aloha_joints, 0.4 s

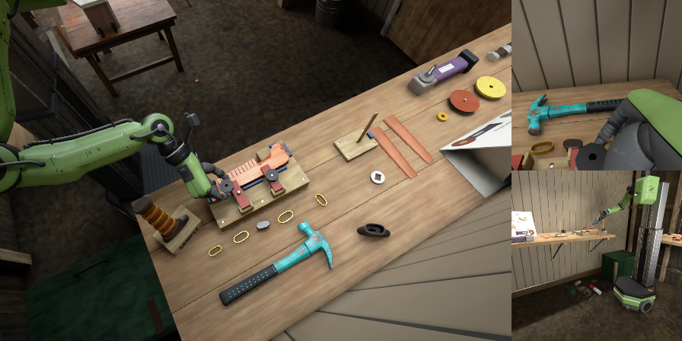R joints -29 58 114 -70 145, 389 -493 957, 60 -2 -80, -9 -99 -4, 17, tips 17 25 124, 16 69 125, 7 45 63, -10 43 56. Torso joints 825. Base. Camera 400 -778 1623, 10 42 -90, 97 -25 -1
[-0.500, 1.018, 1.990, -1.230, 2.535, 0.18, 0.017, 0.025, 0.124, 0.016, 0.069, 0.125, 0.007, 0.045, 0.063, -0.010, 0.043, 0.056, 0.825, 0.000, 0.000, 0.000]

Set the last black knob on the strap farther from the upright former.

[-0.447, 0.978, 1.974, -1.355, 2.511, 0.02, 0.018, 0.044, 0.119, 0.018, 0.049, 0.120, 0.007, 0.045, 0.062, -0.010, 0.043, 0.056, 0.825, 0.000, 0.000, 0.000]
